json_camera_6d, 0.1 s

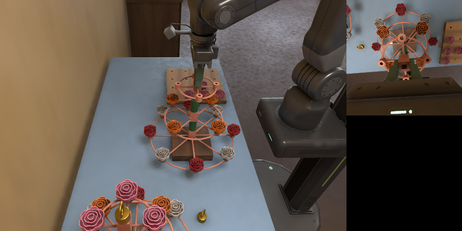R 74 -107 740, -2 73 68, -3 -68 73, 24. Base. Camera 727, 2 -73 -68
{"arm": {"position": [0.074, -0.107, 0.740], "rotation": [-0.999, 0.005, -0.038, -0.031, -0.680, 0.732], "gripper": 0.024}, "base": [0.000, 0.000, 0.000]}

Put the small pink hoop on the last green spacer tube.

{"arm": {"position": [0.074, -0.101, 0.746], "rotation": [-0.999, 0.005, -0.038, -0.032, -0.680, 0.733], "gripper": 0.021}, "base": [0.000, 0.000, 0.000]}
